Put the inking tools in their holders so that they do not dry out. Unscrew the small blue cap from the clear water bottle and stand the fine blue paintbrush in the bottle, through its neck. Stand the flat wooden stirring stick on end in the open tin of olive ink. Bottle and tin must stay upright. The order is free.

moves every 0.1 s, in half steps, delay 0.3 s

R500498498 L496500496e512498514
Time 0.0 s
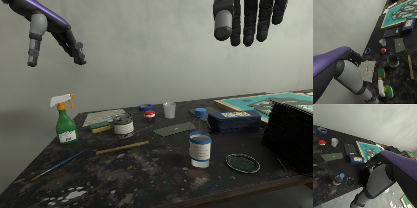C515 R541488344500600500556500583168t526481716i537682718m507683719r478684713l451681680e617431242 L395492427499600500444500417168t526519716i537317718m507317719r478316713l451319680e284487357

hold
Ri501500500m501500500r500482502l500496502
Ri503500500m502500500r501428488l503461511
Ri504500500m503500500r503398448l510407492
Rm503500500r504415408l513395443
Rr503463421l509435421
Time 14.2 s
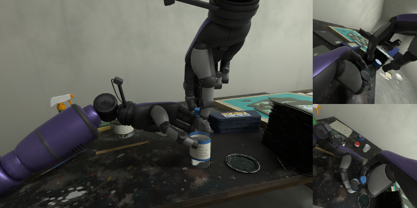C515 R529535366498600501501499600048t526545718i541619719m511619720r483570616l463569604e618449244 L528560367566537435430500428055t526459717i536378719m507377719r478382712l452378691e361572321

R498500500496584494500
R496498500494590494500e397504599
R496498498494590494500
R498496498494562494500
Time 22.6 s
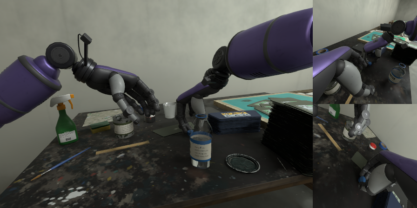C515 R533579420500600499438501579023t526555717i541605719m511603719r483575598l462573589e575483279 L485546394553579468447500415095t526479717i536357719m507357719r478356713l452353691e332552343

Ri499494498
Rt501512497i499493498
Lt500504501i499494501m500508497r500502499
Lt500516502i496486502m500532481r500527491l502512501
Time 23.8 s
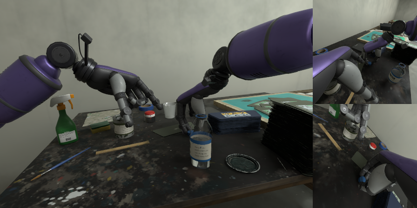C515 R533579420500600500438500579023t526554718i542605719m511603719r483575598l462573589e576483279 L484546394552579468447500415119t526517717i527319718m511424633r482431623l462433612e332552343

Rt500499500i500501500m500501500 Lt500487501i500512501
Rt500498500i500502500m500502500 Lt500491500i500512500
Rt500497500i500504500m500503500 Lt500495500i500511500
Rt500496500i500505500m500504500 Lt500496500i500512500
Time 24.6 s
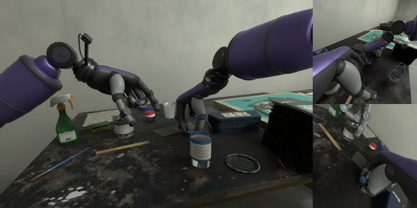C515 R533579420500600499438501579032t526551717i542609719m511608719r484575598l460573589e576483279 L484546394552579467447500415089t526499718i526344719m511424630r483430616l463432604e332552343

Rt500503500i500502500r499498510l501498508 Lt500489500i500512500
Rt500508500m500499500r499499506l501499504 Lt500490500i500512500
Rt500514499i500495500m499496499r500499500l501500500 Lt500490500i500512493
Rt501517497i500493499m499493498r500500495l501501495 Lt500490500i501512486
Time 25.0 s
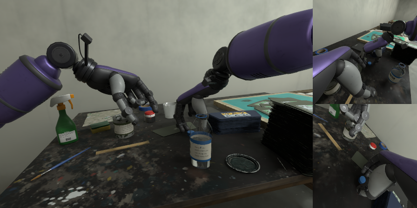C515 R533579420500600500438500579061t527536717i541626719m511620719r483572609l462569599e576483279 L484546394552579467447500415068t526485718i526359719m511424630r483430616l463432604e332552343

Rt501514497i500493499l502501496 Lt500490500i502512480
Rr500501495l501501496 Lt500490494i502510486
Rt499489503i501501502m501506502r500500504l500500503 Lt501490487i502510493
Rr500498505l500499503 Lt502490483i502510499
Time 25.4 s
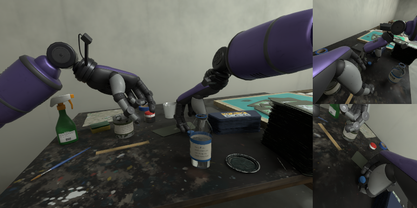C515 R533579420500600499438501579038t527553715i541620718m510615718r483571610l463569599e576483279 L484546394552579467447500415046t526472718i527376708m511424630r483430616l463432604e332552343

Ri500503501l500499503 Lt502491484i501506500
Ri500503500r500500504l500500503 Lt501489490i500505500
Ri500503500 Lt501491496i500505500
Lt500493499
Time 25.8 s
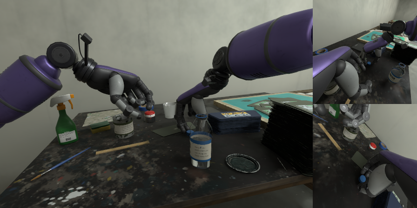C515 R533579420500600500438500579047t526546718i542618720m511619719r483570613l463569601e576483279 L484546394552579467447500415025t528458703i530389698m511424630r483430616l463432604e332552343

Rt500498500 Lt500495500
Lt500496499
Rl501499501 Li500502499
Lt501496499i501504498m500500498r500499498l501499499
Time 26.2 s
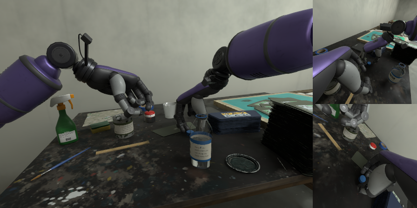C515 R533579420500600499438501579049t526545718i541620719m511620719r483570616l462569604e576483279 L484546394552579467447500415013t529448696i530393699m511424630r483430616l463432604e332552343

Lt500498500i500501499m499500500r500499500l501500500
Lt500499500i501502499m499500500r500499500
Lt500497499i501504499m499500497r500499496l500500497
Lt500500501i501500500m500500501r499500500l500500501
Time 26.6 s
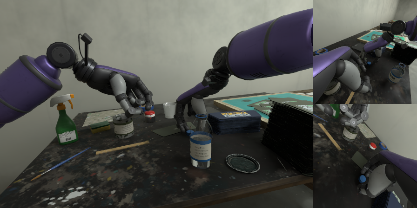C515 R533579420500600500438500579050t526544718i541620719m511620719r483570616l463568605e576483279 L484546394552579467447500415007t529443695i531395697m511424629r483430615l463431603e332552343

Lt500498500i500501500m500500499r500500499l500500499
Lt500500501i500497501m500499503r500500503l500500502
Lr500500501
hold
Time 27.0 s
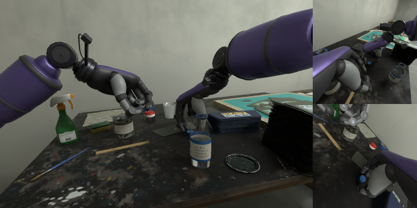C515 R533579420500600500438500579050t526544718i541620719m511620719r483570616l463568605e576483279 L484546394552579467447500415005t529442695i532397697m510424628r482429614l463432603e332552343

R498492496i500500501e462518513 L498492498
R498482496e458522511 L498484498e512482512
R500470496i500499500e454516509 L500472498i499500500e510468512
R500460496t500501500e450502512 L498462498e510458512
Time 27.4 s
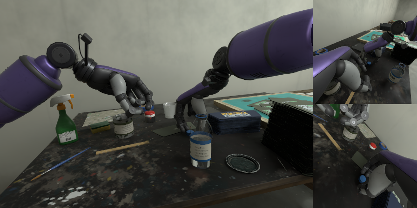C515 R533578420500600500438501579050t526543718i541621719m511620719r483570616l463568605e576483279 L484546394552579467447500415006t529441696i532394698m510424630r482429615l462432604e332552343

R498454496e448490514 L498456498i499500500m501500500e510454512
R498448496e450484514 L498450498m500501500e512452514
R498450496e450478516 L498452498e512452514
R498456496e449472518 L498456498e512456510
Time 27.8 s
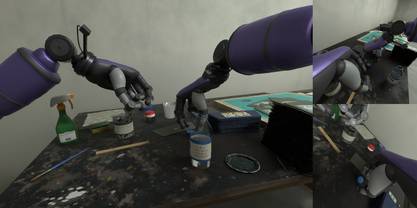C515 R533572420500600500438500579050t526544718i541620720m511620719r483570616l463568605e574484277 L484539394552579467447500415007t529442696i531394698m510424630r482429615l462432604e331546344

R496460496e449470518 L498460498e514458508
R496458498e451466518 L500458500m500499500e514458508
R500458496e451464520 L500460498e514460506
R500456496e453462520 L498460498e514460506
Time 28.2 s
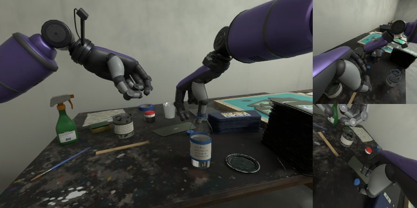C515 R533562420500600500438500579049t526544718i541620720m511620719r483570616l463568605e572480276 L484529394552579467447500415006t529442696i531394698m510424630r482429615l462432604e330536346

R498458496e455460519 L498460498e514460506
R498460496e453460520 L498460498m499500500e514460508
R498460496e453460520 L498462498e514460508
R498458496e455456521 L498462498e516462505
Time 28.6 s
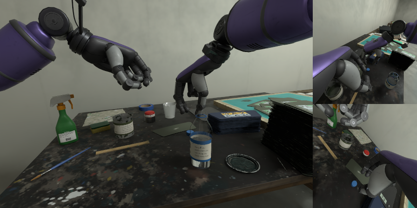C515 R533553420500600500438500579049t526544718i541620720m511620719r483570616l463568605e569474276 L485520394552579467447500415006t529441696i531394698m510424630r482429615l462432604e329526346

R498458496e455454521 L498462498e516462505
R500460496e453454522 L498462496i501500500e516460505
R500458494e455452521 L498460498m499500500e516458507
R500458494e455450521 L498460498e516458507
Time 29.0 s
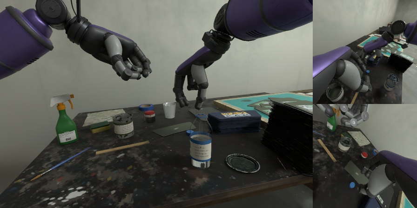C515 R533545420500600500438500579049t526544718i541620720m511620719r483570616l463568605e567467276 L484512394552579467447500415006t529441696i531394698m510424630r482429615l462432604e329517346

R500456496e455448523 L498460498i501500500e516458507
R498458496e453446524 L498460496m499500500e516458507
R498456496e455444523 L498458498i500501500e516458509
R498458496e455444523 L498460498i499500500e516458509
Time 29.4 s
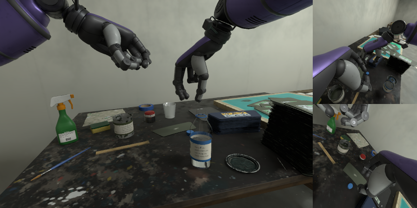C515 R533537420500600500438500579049t526544718i541620720m511620719r483570616l463568605e565461276 L484504394552579467447500415006t529441696i532394698m509424630r482429615l462432604e328508346

R498456496e455444525 L498458498i499500500e518458509
R498456494e455444523 L500458498e518460509
R498458494e455442525 L500460498e518458509
R500462494e453440526 L498464498e516458507
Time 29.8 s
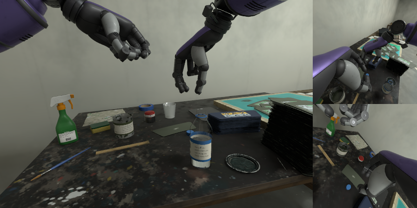C515 R533528420500600500438500579049t526544718i541620720m511620719r483570616l463568605e563454276 L484496394552579467447500415006t529441696i533394698m508424630r482429615l462432604e327499346

R500468496e451440528 L498470498m499500500e514460504
R498476496e453450528 L498480498i501500500e514472506
Re457464527 L498490496e516488509
Le520500509
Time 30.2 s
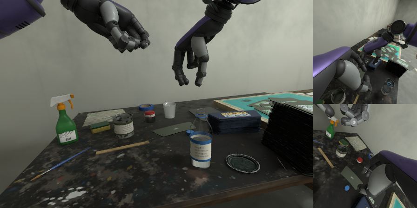C515 R533520420500600500438500579049t526544718i541620720m511620719r483570616l463568605e560447275 L485487394552579467447500415006t529441696i533394698m508424630r482429615l462432604e327489346

hold
hold
Lm499500500
R500492494
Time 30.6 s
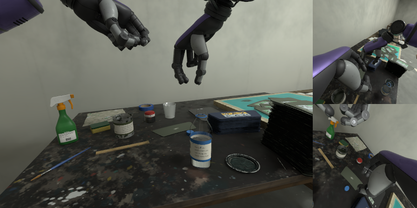C515 R533519420500600499438501579049t526544718i541620720m511620719r483570616l463568605e557446275 L484486394552579467447500415006t529441696i534394698m507424630r482429615l462432604e325485346

R530494487e495462518 L484508499502490504500
R569494478e526450509 L464520497504476508500
R599492469e544444505 L454534493506470512500
R607488467e542442503 L450548490506468514500
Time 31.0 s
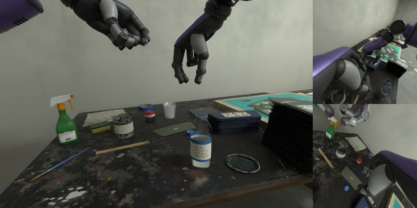C515 R533519420500600500438501579049t526544718i541620720m511620719r483570616l463568605e557446275 L484486394552579468448500415006t529441696i534394698m507424630r482429615l462432604e325485346

R605490469e532442505 L450556494505468516500
R603492471e516448511 L450560496503468516500
R601490471 L450558498501468516500i501500500m499500500
R599490469 L452558496501470518500
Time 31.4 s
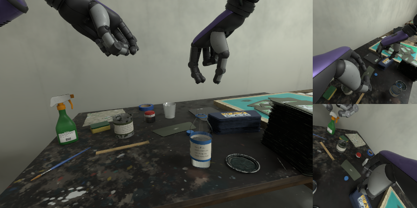C515 R553519414502600500438501578049t526544718i541620720m511620719r483570616l463568605e572440270 L474494395552584484469501405006t529441696i534394698m507424630r482429615l462432604e320489338

R591490469 L452558496501470518500
R585490471500500500500 L452558498499468518500
R551488480 L450558500499468518500
R512488490500498498500 L452558498497468520500
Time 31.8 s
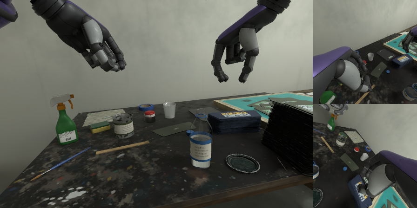C515 R575519409500600500438500579049t526544718i541620720m511620719r483570616l463568605e583436266 L463507395546589498494501400006t529441696i535394698m506424630r482429615l462432604e319495328

R488490494 L450560498497468520500e552522498
L450558500495468518500e550520498
L452558502495468516500e552520498
L454558499495466516500e556522498
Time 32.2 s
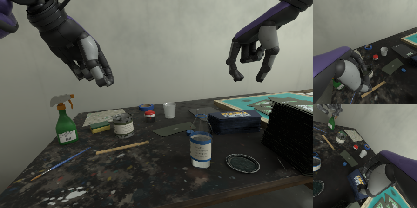C515 R586519406498600500438499578049t526544718i541620720m511620719r483570616l463568605e585434264 L452520396536593507519500402006t529441696i535394698m506424630r482429615l462432604e322501321

L452558500493466518500
L452556502493468516500
L452556504493468516500
L452558502491466516500
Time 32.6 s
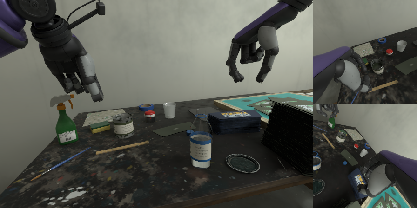C515 R586519406500600499438501579049t526544718i541620720m511620719r483570616l463568605e585434265 L441533397525596511543500410006t529441696i535394698m506424630r482429615l462432604e327505317

L452556504490466514500e558514506
L454556503490468514500e564518494
L460554503490470512500e591534461
L466554501492472510500e608540441
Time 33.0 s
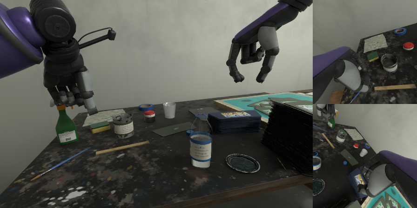C515 R587519405500600499439501579049t526544718i541620720m511620719r483570616l463568605e585434264 L430545397513599510564499423006t529441696i535394698m506424630r482429615l462432604e335509313

L470556499494472510500e608532449
L476564499494470512500e603520469
L484572499494472512500e592510485
L492574498498484508500
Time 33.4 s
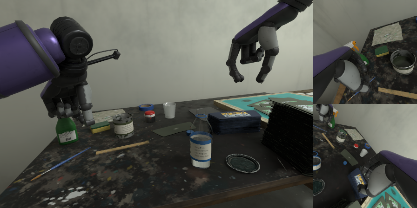C515 R586519405500600499439501579049t526544718i541620720m511620719r483570616l463568605e585434264 L421557398506600503579497439006t529441696i535394698m506424630r482429615l462432604e348516303

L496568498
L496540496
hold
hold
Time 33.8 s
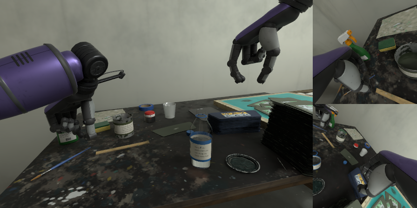C515 R587520405500600499439501579049t526544718i541620720m511620719r483570616l463568605e586434264 L418573398501600498588499452006t529441696i535394698m506424630r482429615l462432604e363519295

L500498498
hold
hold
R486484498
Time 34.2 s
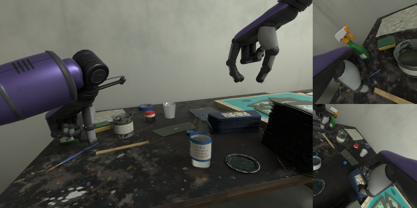C515 R586519406500600499438501579049t526544718i541620720m511620719r483570616l463568605e585434265 L418576398500600500588500452006t529441696i535394698m506424630r482429615l462432604e362519293

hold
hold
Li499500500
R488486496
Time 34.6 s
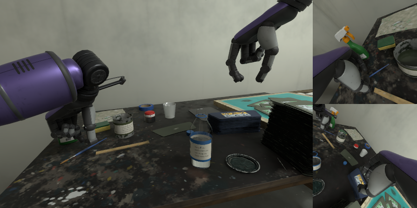C515 R586519406500600499438501579049t526544718i541620720m511620719r483570616l463568605e585434265 L418576398500600500588500452006t529441696i535394698m506424630r482429615l462432604e362519293

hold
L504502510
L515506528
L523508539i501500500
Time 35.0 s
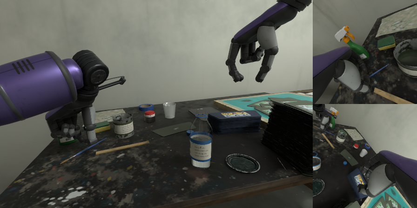C515 R586519406500600499438501579049t526544718i541620720m511620719r483570616l463568605e585434265 L418576398500600500588500452006t529441696i534394698m506424630r482429615l462432604e362519293

L525508543
L523508541
L521506539e544484551
L523506541i499500500e542482551
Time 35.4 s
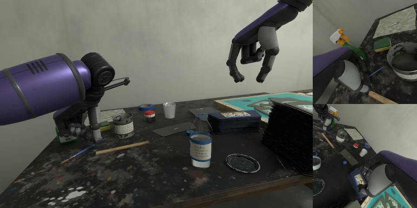C515 R587520406500600499439501579049t526544718i541620720m511620719r483570616l463568605e585434265 L422578405500600499588500452006t529441696i535394698m506424630r482429615l462432604e367518297

L523508541e544482549
L517512529502500498500e537486537
L506516512
L498516498
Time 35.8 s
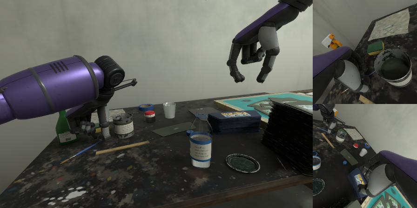C515 R587520406500600499439501579049t526544718i541620720m511620719r483570616l463568605e585434265 L427581414499600499588500452006t529441696i535394698m506424630r482429615l462432604e374516305

L498514496
L500508498
L500506496
L500506496i499499501
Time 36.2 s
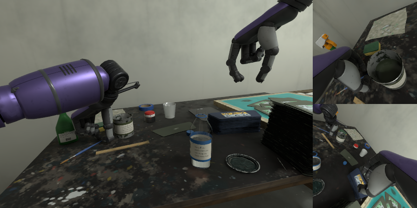C515 R586519406500600499439501579049t526544718i541620720m511620719r483570616l463568605e585434265 L428584417500600499588500452006t529441696i535395698m506424630r482429615l462432604e377515308

Li498499501
Lt500499500
Lt500495500i500503501m501500501
Li500503501m502500501
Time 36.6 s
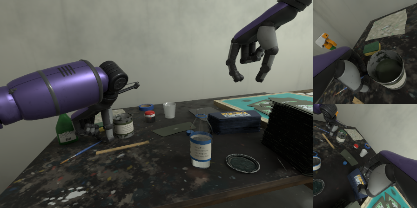C515 R586519406500600499438501579049t526544718i541620720m511620719r483570616l463568605e585434265 L429585417500600501588500452006t529441696i534395697m506424629r482429615l462432604e376515307

Lt500496500i499503501
Lt500497500i499503501m502499500
Lt500497500i499503501
Lt500497500i499503501
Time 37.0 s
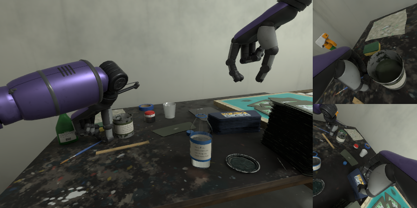C515 R586519406500600499438501579049t526544718i541620720m511620719r483570616l463568605e585434265 L428585418500600501588500452000t529437696i534397697m508424630r482429615l462432604e376515307

Lt500497500i499503501m501500501
Lt500496500i499503501
Lt500496500i499503501
Lt500496500i500503501
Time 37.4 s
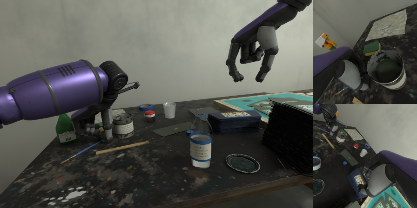C515 R586519406500600499438501579049t526544718i541620720m511620719r483570616l463568605e585434265 L428585418500600501588500452000t530434696i533401697m509424629r482429615l462432604e376515307

Lt499496500i499503501m501500500
Li499503501
Lt500498500i500503501
Lt501498499i500500501
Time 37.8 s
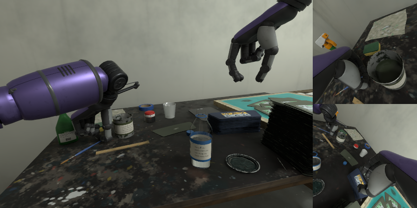C515 R586519406500600499438501579049t526544718i541620720m511620719r483570616l463568605e585434265 L428584418500600501588500452000t530429696i533404697m510424630r482429615l462432604e376515307

Lt501496498i500502499m500499497r500500497l501500497
Lt501495498i500503499m500501494r500500495l501499495
Lm500501494r500500495
Lm500500494r500500495l501499496
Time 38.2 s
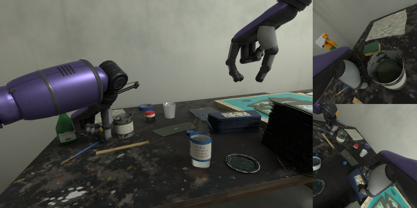C515 R586519406500600499438501579049t526544718i541620720m511620719r483570616l463568605e585434265 L428584418500600501588500452000t529428696i532405698m511424630r482429615l462432604e376515307

Lm500500494r500499495l501499496
Lm500500494r500499495l501499496
Lm500500495r500499495l501499496
L500502494t501494497i501505498m500499496r500499496l500499496
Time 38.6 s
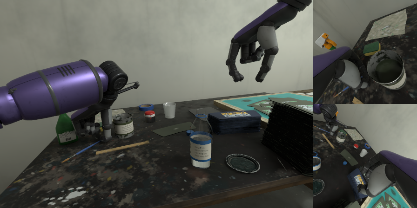C515 R586519406500600499438501579049t526544718i541620720m511620719r483570616l463568605e585434265 L428585418500600501588500452000t530427696i532406697m512424622r483430609l463430598e376515307

L500498494t501490495i502509496m500498497r499498496l500499497
L500490496m500499496r499498497l500499497
L500484498t500493497i501506497m500499497r499498498
L498476498t500495498i500505498m500499499l501500500
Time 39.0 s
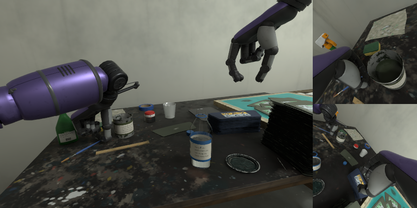C515 R586519406500600499438501579049t526544718i541620720m511620719r483570616l463568605e585434265 L429584417500600500588500452000t530426696i532406697m512424615r483428603l462429593e376515307

L498470498t500498499i500502499m499500503r500500502l501501502
L498462498i500502499m499501505r500501504l501502504
L500458500m500501506r500501505l501502504
L500468500
